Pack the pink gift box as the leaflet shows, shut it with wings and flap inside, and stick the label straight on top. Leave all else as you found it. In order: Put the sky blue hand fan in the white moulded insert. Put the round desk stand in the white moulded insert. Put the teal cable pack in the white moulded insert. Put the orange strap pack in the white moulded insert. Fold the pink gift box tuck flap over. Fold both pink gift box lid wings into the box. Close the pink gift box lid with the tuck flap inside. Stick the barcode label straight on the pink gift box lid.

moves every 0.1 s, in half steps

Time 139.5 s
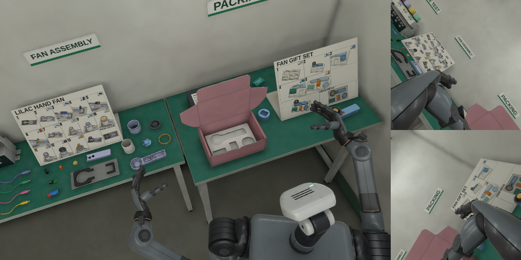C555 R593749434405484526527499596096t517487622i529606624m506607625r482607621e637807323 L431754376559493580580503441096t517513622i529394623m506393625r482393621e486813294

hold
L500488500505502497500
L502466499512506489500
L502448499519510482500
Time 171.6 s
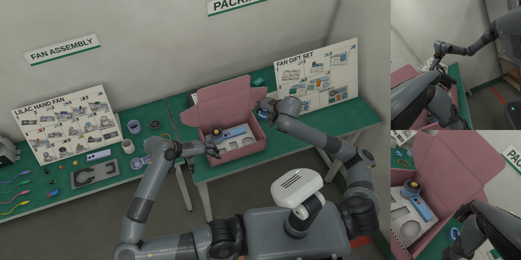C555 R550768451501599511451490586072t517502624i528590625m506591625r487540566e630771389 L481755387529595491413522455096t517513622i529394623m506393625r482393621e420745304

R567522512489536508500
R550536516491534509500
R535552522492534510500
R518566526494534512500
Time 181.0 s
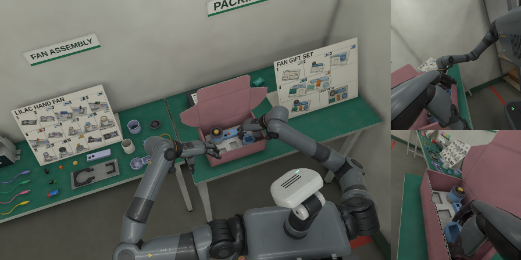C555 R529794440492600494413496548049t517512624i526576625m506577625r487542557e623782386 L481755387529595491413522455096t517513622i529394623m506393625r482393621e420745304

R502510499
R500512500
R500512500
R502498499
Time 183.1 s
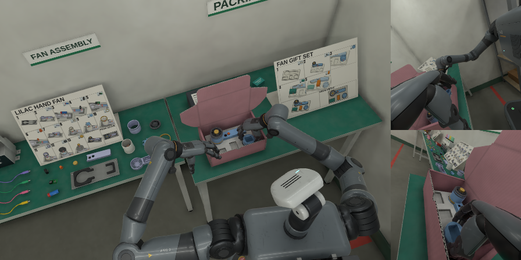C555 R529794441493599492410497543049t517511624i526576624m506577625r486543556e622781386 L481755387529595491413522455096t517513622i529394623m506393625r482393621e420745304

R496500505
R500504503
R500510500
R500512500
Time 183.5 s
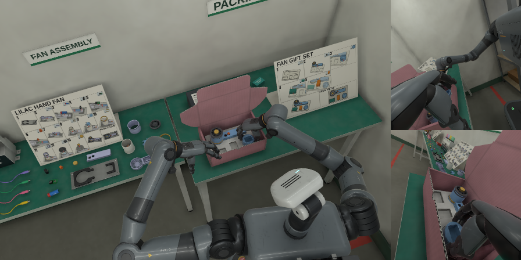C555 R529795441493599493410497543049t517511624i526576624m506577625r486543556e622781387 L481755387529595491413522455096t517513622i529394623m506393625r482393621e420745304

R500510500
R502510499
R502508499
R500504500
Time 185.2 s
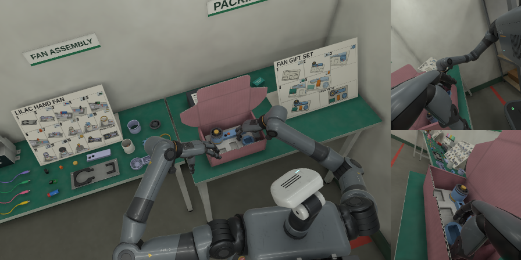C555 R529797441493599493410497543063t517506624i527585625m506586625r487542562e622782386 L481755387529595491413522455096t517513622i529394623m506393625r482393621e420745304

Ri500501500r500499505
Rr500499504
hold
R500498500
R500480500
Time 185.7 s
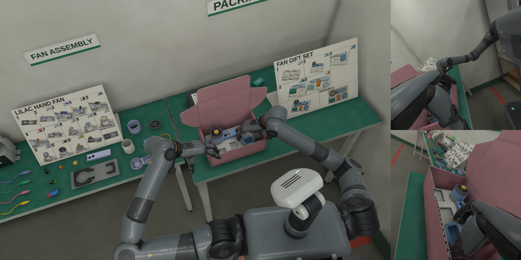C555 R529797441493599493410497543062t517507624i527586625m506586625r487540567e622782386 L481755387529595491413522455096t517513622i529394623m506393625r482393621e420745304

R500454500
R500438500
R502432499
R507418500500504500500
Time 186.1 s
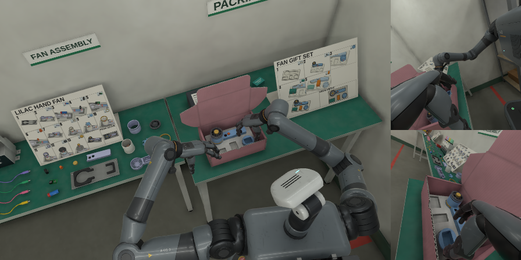C555 R529785441493600493410497543062t517507624i527586625m506586625r487540567e621777389 L481755387529595491413522455096t517513622i529394623m506393625r482393621e420745304

R513408498499510498500
R527414496499520498500
R541432493500530500500
R550454491500536500500
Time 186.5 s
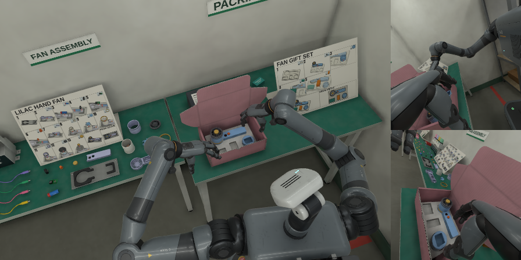C555 R534767440492600494417497555062t517507624i527586625m506586625r487540567e623771392 L481755387529595491413522455096t517513622i529394623m506393625r482393621e420745304

R552468490500538500500
R550476491500536500500
R547478491499536498500
R549478490499538498500
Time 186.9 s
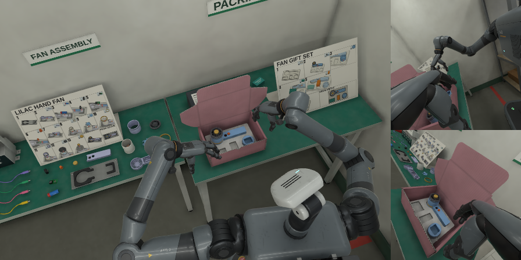C555 R545761438491599496436497576062t517507624i527586625m506586625r487540567e630770389 L481755387529595491413522455096t517513622i529394623m506393625r482393621e420745304

R550478491500538500500
R550478491500536500500
R549478490500536497500e527482493
R549478490500536497500e545460491
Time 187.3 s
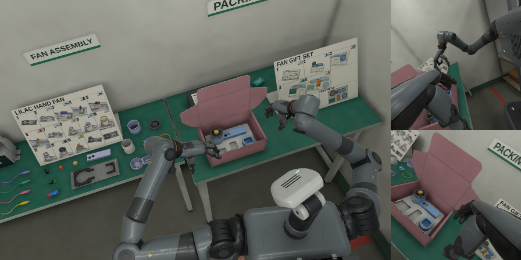C555 R556757436490599499460497591062t517507624i527586625m506586625r487540567e636769387 L481755387529595491413522455096t517513622i529394623m506393625r482393621e420745304

R550476491499536498500e558440486
R550478491499536498500e556436482
R549478490500538500500e549436480
R549478490500536500500e544436476
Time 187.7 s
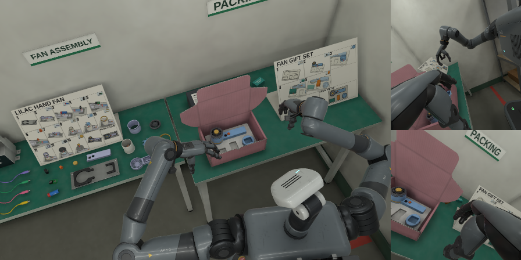C555 R567752434490599502487497599062t517507624i527586625m506586625r487540567e648756383 L482755387529595491413522455096t517513622i529394623m506393625r482393621e420745304

R549476490499536498500e540430474
R549476490499536498500e538430471
R550478491500536500500e533432467 Le498502501
R550476491500538500500e531432464
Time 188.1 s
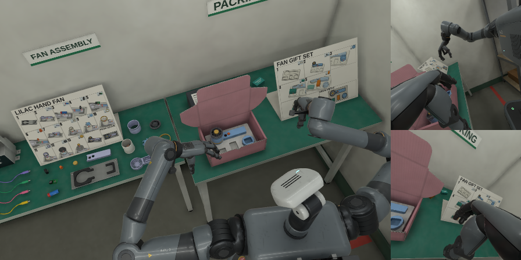C555 R578747432491599504514497599062t517507624i527586625m506586625r487540567e656741377 L481755387529595491413522455096t517513622i529394623m506393625r482393621e420744304

R549476490500538500500e522434465
R549478490499536498500e516452471
R549478490499536498500e512454472
R549478493499536498500e511448468
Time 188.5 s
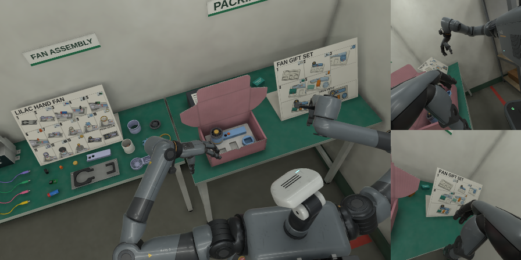C555 R589742430492599506542498591062t517507624i527586625m506586625r487540567e661729370 L481755387529595491413522455096t517513622i529394623m506393625r482393621e420745304

R549476493502536499500e508460473
R549476490502538499500e505468477
R549478490499538498500e501462477
R547478491499536498500e501464477
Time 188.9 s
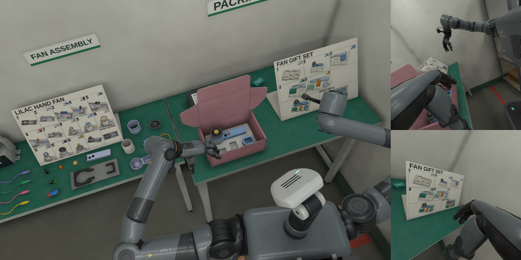C555 R600737428494599509566497575062t517507624i527586625m506586625r487540567e662720363 L481755387529595491413522455096t517513622i529394623m506393625r482393621e420745304

R547478491500536500500e501470477
R549478490500536500500e501472477
R547478491499536498500e499462474
R540480494500530497500e496460473
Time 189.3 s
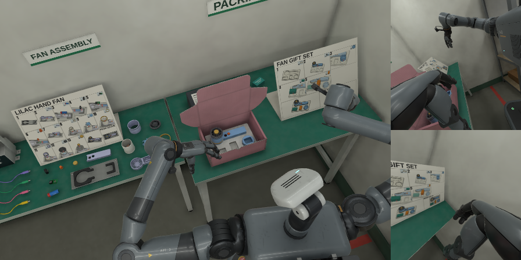C555 R610733426497600509584498555062t517507624i527586625m506586625r487540567e662713358 L482754387529595491413522455096t517513622i529394623m506393625r482393621e420745304

R528484495502522499500e496468476
R517492496500512500500e498484487
Re498494497
hold
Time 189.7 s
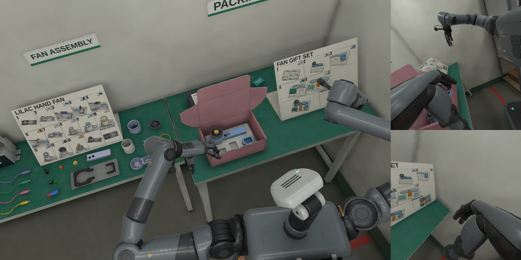C555 R614731426498599510589497546062t517507624i527586625m506586625r487540567e662708355 L481755387529595491413522455096t517513622i529394623m506393625r482393621e420745304

hold
R500500500
hold
R500498500 L500498500
R500488500e498486501 L500488500e500486500
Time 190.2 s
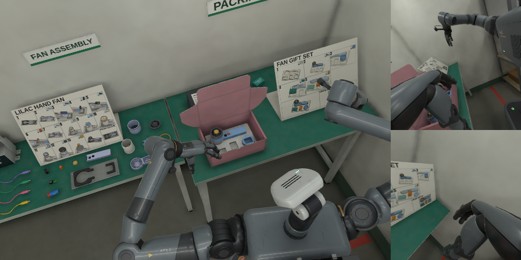C555 R615730426498599510589497546062t517507624i527586625m506586625r487540567e662708355 L481754387529595491413522455096t517513622i529394623m506393625r482393621e420745304

R500474500e498472501 L500474500e500470500
R500460500e498462501 L500460500e500460500
R500450500e498458504 L502450499e500458503
R500450500e498456504 L502450499e500456503
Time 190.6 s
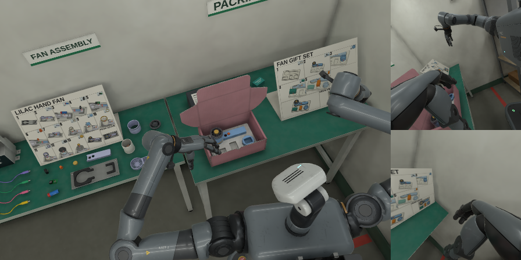C555 R614721426498599510589497546062t517507624i527586625m506586625r487540567e662701355 L482744387529595492413522455096t517513622i529394623m506393625r482393621e420737305

R500456500e498456501 L500456500e500456500
R500458500e500458500 L500460500e500458500
R500458500e500456500 L500458500e500458500
R502456499e500454500 L500456500e500456500
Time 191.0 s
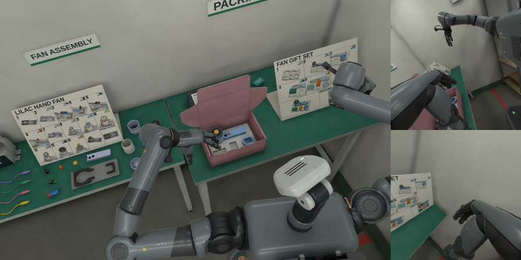C555 R614711426498599510589497546062t517507624i527586625m506586625r487540567e662692355 L481735387529595491413522455096t517513622i529394623m506393625r482393621e420728305

R502454499e500454500 L500454500e500454500
R500456500e498454501 L499456498e500456500
R500464500e500456500 L499464498e500458497
R499478498e502468499 L500480500e499470496
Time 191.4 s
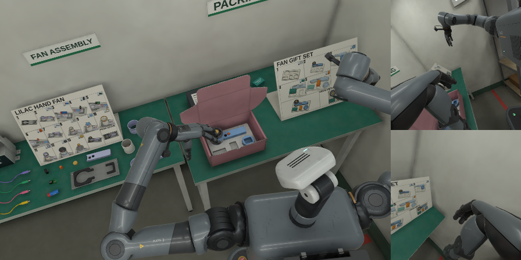C555 R615703426498599510589497546062t517507624i527586625m506586625r487540567e662682355 L481727387529595491413522455096t517513622i529394623m506393625r482393621e420718305

hold
L500498500
R501500502
hold
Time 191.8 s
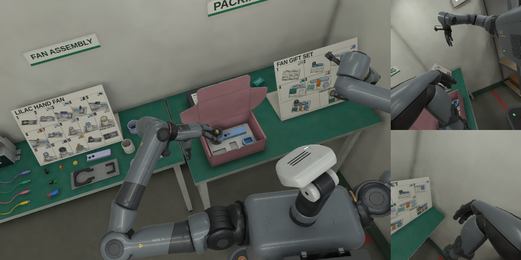C555 R615703426498599510589497546062t517507624i527586625m506586625r487540567e662680355 L481726387529595491413522455096t517513622i529394623m506393625r482393621e420717304

hold
B501500502
B507500511
B515500526
R497502507 B524501542
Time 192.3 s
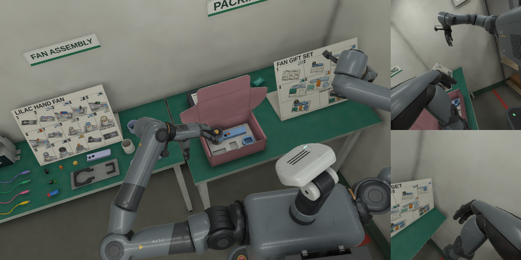C555 R611702430497599510587497549062t517507624i527586625m506586625r487540567e660680361 L479726387529595492415522453096t517513622i529394623m506393625r482393621e420716303

R494502509 B532502555
L495502503 B538502564
R495500503 B542503569
R497500500 B544503573
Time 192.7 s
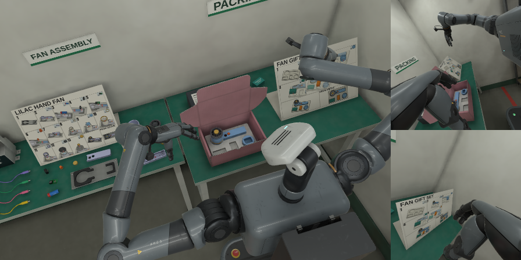C555 R583703456496599509577497564062t517507624i527586625m506586625r487540567e645680396 L462726389530595498425522438096t517513622i529394623m506393625r482393621e419717295

L499500498 B544503574
B542503570
B539503564
B533502554
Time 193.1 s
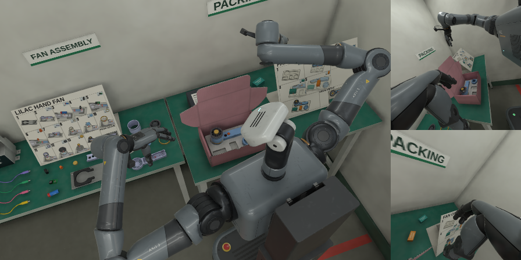C555 R546703478494600508562497579062t517507624i527586625m506586625r487540567e619680433 L442726387530595504440522423096t517513622i529394623m506393625r482393621e421717286

B526502541
R507496495 B517501527
L506498498 B509501512
R508498497
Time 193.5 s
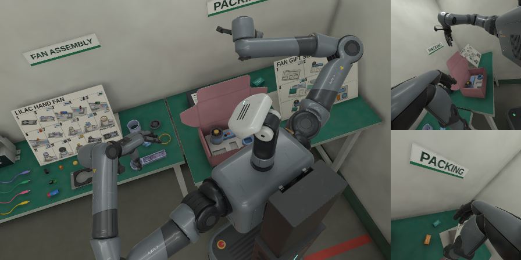C555 R529703485494600507554497584062t517507624i527586625m506586625r487540567e606680447 L433727385530595507447522418096t517513622i529394623m506393625r482393621e422717282

L504496499
hold
L498500501
hold
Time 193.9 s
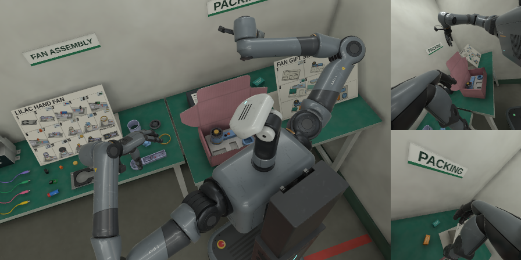C555 R530703484493599508554497584062t517507624i527586625m506586625r487540567e607680446 L434726385529595507447522418096t517513622i529394623m506393625r482393621e421716283

hold
hold
B500500500
hold
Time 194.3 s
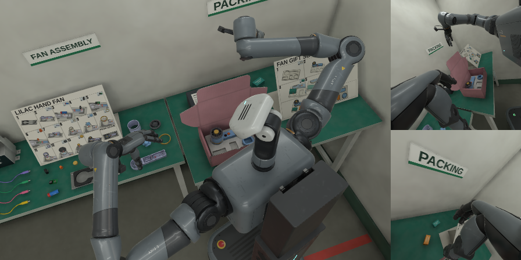C555 R530703484493599508554497584062t517507624i527586625m506586625r487540567e607680446 L434726385529595507447522418096t517513622i529394623m506393625r482393621e421716283

Re502484489
Re503476483
Re503478483
Re502480486
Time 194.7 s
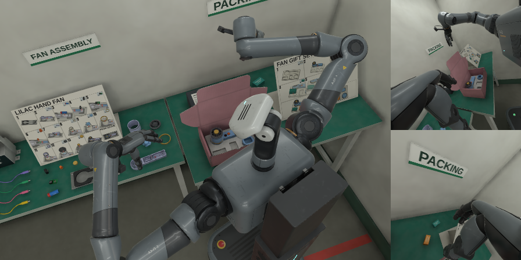C555 R530703484493599508554497584062t517507624i527586625m506586625r487540567e607676443 L434726385529595507447522418096t517513622i529394623m506393625r482393621e421716283

Re501480484
Re501478484
Re501480484
Re500478483
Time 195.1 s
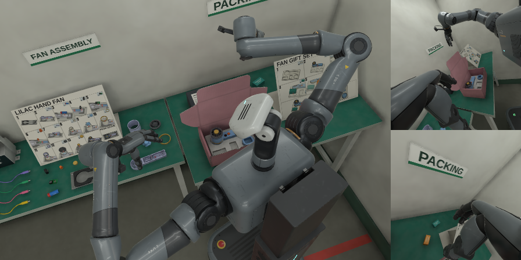C555 R530703485493599507554497584062t517507624i527586625m506586625r487540567e607672440 L434726385529595507447522418096t517513622i529394623m506393625r482393621e421716283

Re501478480
R502498499e499474478
Re498474480
R501498502
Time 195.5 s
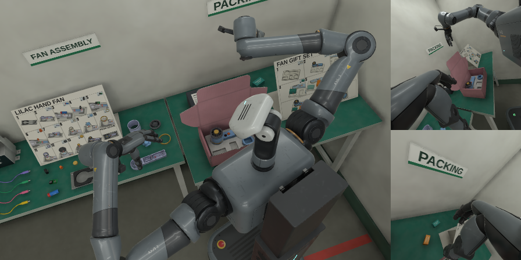C555 R530703484493599507554498584062t517507624i527586625m506586625r487540567e607667436 L434726385529595507447522418096t517513622i529394623m506393625r482393621e421716283

hold
hold
hold
hold
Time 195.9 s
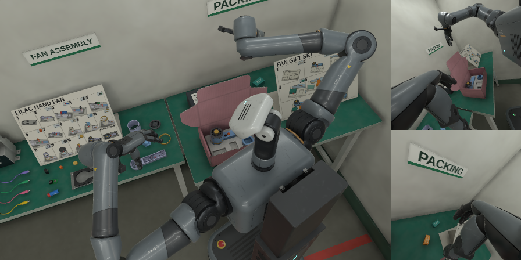C555 R530703485493599507554498584062t517507624i527586625m506586625r487540567e607666435 L434726385529595507447522418096t517513622i529394623m506393625r482393621e421716283

R513510525497500500500t500498500i500502500m500502500
R525522556493498500500t500493500i501507500m500507500e508530519
R535530581490498500500e508536521
R543534592489498498500
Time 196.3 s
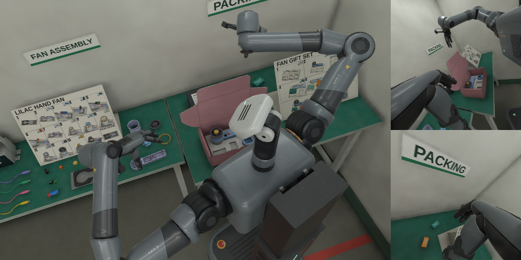C555 R535706495493600503554501584073t517502624i528592625m506592625r487540567e609671438 L434726385529595507447522418096t517513622i529394623m506393625r482393621e421717283

R541534593489498498500
R540534592490498500500
R542534590490504500500
R542534590493512500500
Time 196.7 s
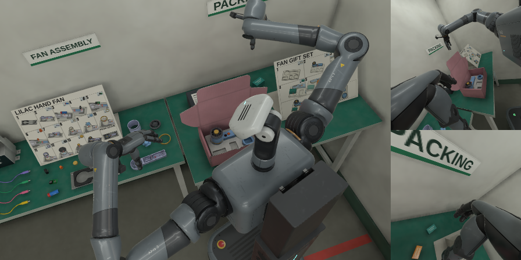C555 R544714515494600493554509584076t517500624i528593625m506593625r487540567e606673442 L434726385529595507447522418096t517513622i529394623m506393625r482393621e421717283

R536530582497524500500
R531528571500532500500
R526538558502534499500
R522552548502534499500e467516530
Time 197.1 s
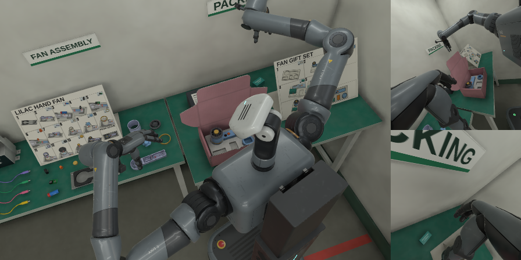C555 R551721531493599492570511571076t517500624i528593625m506593625r487540567e598673448 L434726385529595507447522418096t517513622i529394623m506393625r482393621e421717283

R513576532503522500500e485530528
R508598514503510500500e498530518
R505606504e501524512
R502604499e499524513
